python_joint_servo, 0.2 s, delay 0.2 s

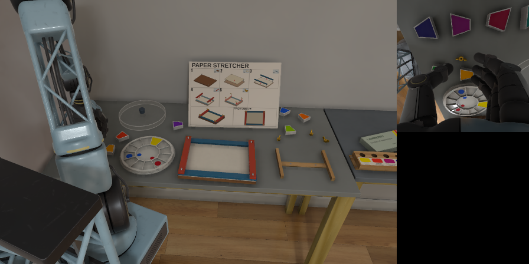R joints -44 25 0 122 -1 31 36, 452 385 83, 3 2 -100, 99 16 3, 43, tips 0 -34 176, 30 32 178, 0 32 178, -30 32 178. Torso joints 448. Base. Camera -247 -398 864, 72 32 -62, 40 -92 0
arm.servo_j([-0.772, 0.438, 0.007, 2.124, -0.013, 0.545, 0.627])
arm.gripper.move(0.043)
arm.move_thumb(0.000, -0.034, 0.176)
arm.move_index(0.030, 0.032, 0.178)
arm.move_middle(0.000, 0.032, 0.178)
arm.move_ring(-0.030, 0.032, 0.178)
torso.move(0.448)
base.move(0.000, 0.000, 0.000)

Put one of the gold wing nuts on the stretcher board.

arm.servo_j([-0.771, 0.461, 0.009, 2.101, -0.017, 0.576, 0.728])
arm.move_thumb(0.000, -0.035, 0.176)
